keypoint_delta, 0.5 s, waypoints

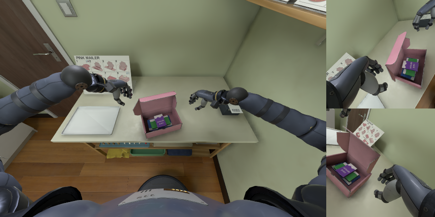R 178 478 397, -26 96 7, -54 -20 82, 29, tips 15 26 124, 21 70 126, 4 69 125, -12 70 121, -28 72 109. L -181 390 361, 11 99 -1, -42 3 -91, 36, tips 15 -22 124, 21 -72 125, 4 -74 125, -12 -71 122, -28 -73 109. Base. Head 0 52. Camera 1449, 0 79 62, 100 0 0

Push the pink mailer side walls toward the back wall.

R476513479548504528508504496t500499500i500500500m500499500r500500500l500500500 L523550448467501542481499506t500492499i500505499m500504499r500501500l500501500 B500500500 E496498
